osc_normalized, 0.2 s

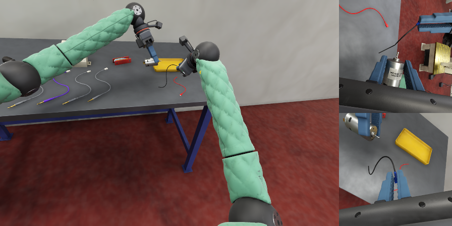R 1009 -115 169, 57 54 -62, 81 -25 53, 9. L 1006 5 165, -17 -62 -76, -76 -41 50, 35. Camera 284 -295 543, 73 19 -66, 36 -92 13

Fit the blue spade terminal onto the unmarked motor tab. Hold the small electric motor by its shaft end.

[-0.098, 0.070, 0.036, -0.049, -0.104, 0.202, 1.00, 0.011, -0.025, 0.045, -0.051, 0.031, 0.048, 0.54]
